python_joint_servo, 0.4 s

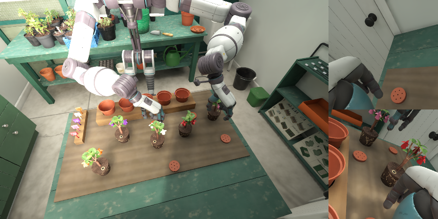R joints 60 14 -59 88 59 -69 -14, 651 180 74, 0 0 -100, 30 96 0, 46, tips 21 11 153, 21 101 155, 8 54 92. L joints 76 70 -76 104 45 -82 88, 668 509 146, -2 -3 -100, -63 -77 3, 45, tips 21 -13 153, 22 -103 154, 9 -54 92. Torso joints 559. Base. Camera 1141 252 733, -64 -2 -76, -1 100 -1
right.servo_j([1.043, 0.236, -1.033, 1.544, 1.026, -1.198, -0.253])
right.gripper.move(0.046)
right.move_thumb(0.021, 0.011, 0.153)
right.move_index(0.021, 0.101, 0.155)
right.move_middle(0.008, 0.054, 0.092)
left.servo_j([1.322, 1.220, -1.325, 1.809, 0.789, -1.427, 1.541])
left.gripper.move(0.045)
left.move_thumb(0.021, -0.013, 0.153)
left.move_index(0.022, -0.103, 0.154)
left.move_middle(0.009, -0.054, 0.092)
torso.move(0.559)
base.move(0.000, 0.000, 0.000)

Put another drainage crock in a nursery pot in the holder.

right.servo_j([1.044, 0.237, -1.034, 1.550, 1.021, -1.198, -0.249])
right.move_thumb(0.021, 0.012, 0.153)
right.move_index(0.021, 0.103, 0.155)
right.move_middle(0.008, 0.054, 0.093)
left.servo_j([1.292, 1.079, -1.348, 1.526, 0.714, -1.424, 1.652])
left.move_middle(0.009, -0.054, 0.093)
